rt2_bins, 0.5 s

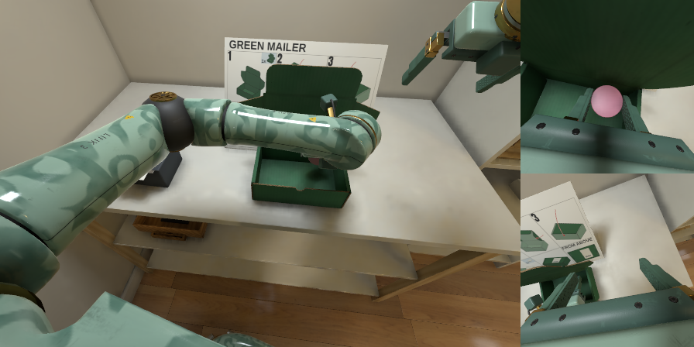R 620 -160 292, 50 6 -87, 13 -99 0, 110. L 594 9 91, 64 15 -76, 23 -97 -1, 50. Base. Camera 178 25 474, 60 21 -77, 33 -94 0

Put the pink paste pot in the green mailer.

0 128 128 128 128 128 128 0 130 127 87 128 129 126 162 128 128 128
